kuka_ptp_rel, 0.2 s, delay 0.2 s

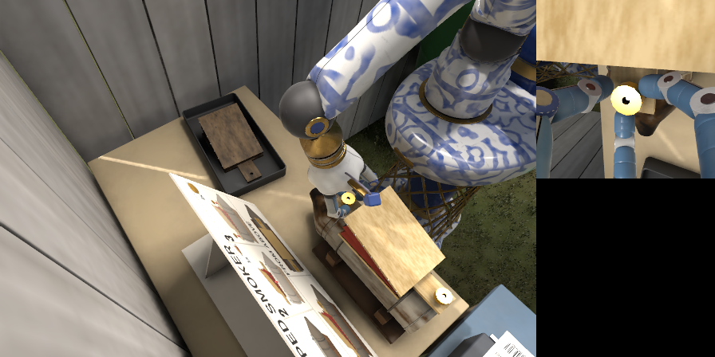R joints -22 33 -23 104 25 68 13, 435 78 158, -33 19 -92, 82 -43 -38, 25, tips 0 -20 147, 18 10 147, -18 10 147. Torso joints 544. Base. Camera 731 279 719, -29 -47 -83, -85 53 -1

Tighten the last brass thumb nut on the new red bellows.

PTP_REL {A1 0.09, A2 0.06, A3 -0.06, A4 -0.08, A5 0.13, A6 0.11, A7 0.27}
GRIP(8.3)
SET_thumb({thumb_x 0.0, thumb_y -0.3, thumb_z -1.0})
SET_index({index_x -5.4, index_y -3.0, index_z -0.8})
SET_middle({middle_x 5.6, middle_y -3.6, middle_z -1.5})
